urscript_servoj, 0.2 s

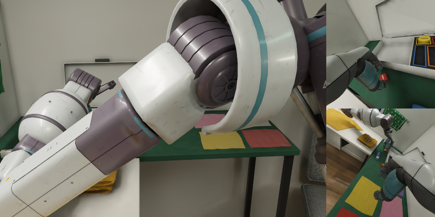R joints 92 69 -63 134 87 -61 -5, 520 -157 165, 0 0 -100, 38 93 0, 57, tips 21 19 153, 30 96 154, 6 96 155. L joints 50 51 -24 121 29 -82 62, 699 306 55, 11 -15 -98, -94 -35 -5, 43, tips 21 -26 153, 30 -89 155, 6 -89 154. Torso joints 412. Base. Camera -345 500 519, 84 -41 -35, -44 -90 -1
servoj([1.6013, 1.2009, -1.0998, 2.3455, 1.5233, -1.0571, -0.0958]) # right
rq_move(134) # right
set_thumb([0.021, 0.019, 0.153]) # right
set_index([0.030, 0.096, 0.154]) # right
set_middle([0.006, 0.096, 0.155]) # right
servoj([0.8808, 0.8860, -0.4177, 2.1143, 0.5032, -1.4228, 1.0795]) # left
rq_move(163) # left
set_thumb([0.021, -0.026, 0.153]) # left
set_index([0.030, -0.089, 0.155]) # left
set_middle([0.006, -0.089, 0.154]) # left
set_torso([0.412])
set_base([0.000, 0.000, 0.0000])

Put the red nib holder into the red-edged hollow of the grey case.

servoj([0.8795, 0.8847, -0.4188, 2.1136, 0.5007, -1.4212, 1.0798]) # left
set_index([0.030, -0.090, 0.155]) # left
set_base([0.000, 0.000, -0.0001])
